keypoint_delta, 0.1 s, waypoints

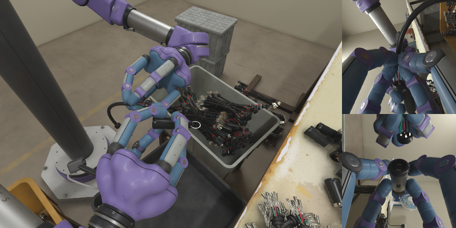R -5 310 237, 39 2 92, 64 -73 -26, 29, tips 0 -25 176, 24 2 176, 4 23 175, -24 -4 176. L -83 312 297, -56 0 -83, -43 86 29, 3, tips 0 9 177, 12 -1 177, 2 -13 178, -12 0 176. Camera 1195, 0 76 64, 100 0 0

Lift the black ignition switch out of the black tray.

R501499505509487497490508504t500510495i488486493m485484490r517516491 L499499497503498498499506500t506484490i466510473m483541463r531483475
